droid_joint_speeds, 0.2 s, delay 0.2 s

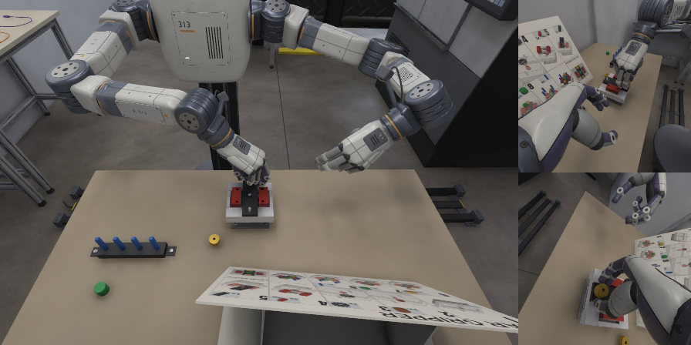R joints 84 9 -85 81 86 -57 -4, 538 142 96, 0 -1 -100, 25 97 -1, 30, tips 15 24 125, 24 69 125, 7 69 125, -10 40 65, -22 39 58. L joints 70 64 -59 76 125 -85 -22, 530 334 167, -41 -40 -82, -71 71 0, 47, tips 15 -16 124, 23 -78 125, 6 -78 125, -10 -40 66, -21 -39 60. Torso joints 629. Camera 980 152 607, -67 2 -74, 2 100 1

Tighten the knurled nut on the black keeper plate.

[0.10, -0.55, 0.10, -1.17, 0.82, -1.04, -2.16, 0.80, 0.000, 0.000, 0.000, 0.000, 0.000, 0.000, 0.000, 0.000, 0.000, 0.000, 0.000, 0.000, 0.000, 0.000, 0.000, 0.04, 0.00, 0.01, -0.01, 0.00, -0.03, 0.03, 0.51, 0.000, 0.000, 0.000, 0.000, 0.000, 0.000, 0.000, 0.000, 0.000, 0.000, 0.000, 0.000, 0.000, 0.000, 0.000, -0.022]
